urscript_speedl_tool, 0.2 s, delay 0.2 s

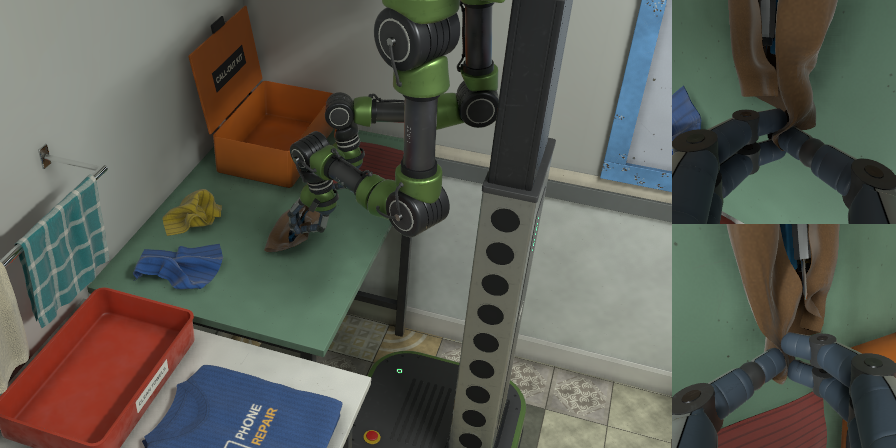R -7 1308 1892, -38 91 14, -86 -41 31, 0, tips 0 -7 143, 12 7 144, -12 9 145. L -75 1307 1702, -38 91 14, 86 41 -31, 0, tips 0 4 141, 12 -7 144, -12 -5 143. Base. Camera 1401, 1 60 80, 100 -1 0

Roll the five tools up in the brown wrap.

speedl(in_tool([-0.001, -0.025, -0.003, -0.05, -0.01, 0.00]), a=5) # right
rq_move(254) # right
set_thumb([0.000, 0.000, 0.000]) # right
set_index([0.000, 0.000, 0.000]) # right
set_middle([0.000, 0.000, 0.000]) # right
speedl(in_tool([0.000, 0.023, -0.005, 0.04, -0.01, 0.00]), a=5) # left
rq_move(255) # left
set_thumb([0.000, 0.000, 0.000]) # left
set_index([0.000, 0.000, 0.000]) # left
set_middle([0.000, 0.000, 0.000]) # left
set_base([0.000, 0.000, 0.00])
